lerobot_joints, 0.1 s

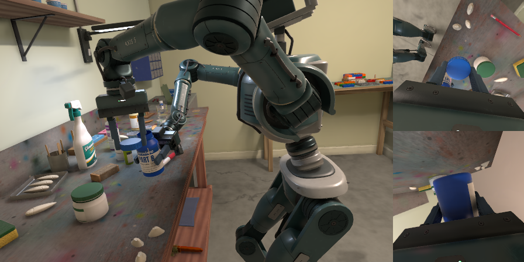R joints 104 18 -124 109 -35 -19 -41, 453 129 99, 33 89 -32, -93 36 5, 65. L joints -38 136 46 100 124 -83 146, 443 259 203, 0 1 -100, 96 29 0, 51. Torso joints 387. Base. Camera 221 816 392, 10 -95 -29, -99 -8 -10
{"right_j1.pos": 104.0, "right_j2.pos": 18.0, "right_j3.pos": -123.9, "right_j4.pos": 108.6, "right_j5.pos": -35.0, "right_j6.pos": -19.1, "right_j7.pos": -41.1, "right_grip.pos": 59, "left_j1.pos": -37.7, "left_j2.pos": 135.6, "left_j3.pos": 46.4, "left_j4.pos": 100.2, "left_j5.pos": 123.7, "left_j6.pos": -83.5, "left_j7.pos": 146.5, "left_grip.pos": 47, "t1.pos": 386.6, "forward.pos": 0.0, "left.pos": 0.0, "turn_left.pos": 0.0}

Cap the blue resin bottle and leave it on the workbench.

{"right_j1.pos": 101.2, "right_j2.pos": 9.7, "right_j3.pos": -123.4, "right_j4.pos": 101.6, "right_j5.pos": -32.8, "right_j6.pos": -22.7, "right_j7.pos": -41.8, "right_grip.pos": 55, "left_j1.pos": -38.3, "left_j2.pos": 136.2, "left_j3.pos": 46.5, "left_j4.pos": 99.7, "left_j5.pos": 123.7, "left_j6.pos": -83.0, "left_j7.pos": 146.6, "left_grip.pos": 43, "t1.pos": 386.7, "forward.pos": -0.1, "left.pos": 0.0, "turn_left.pos": 0.0}
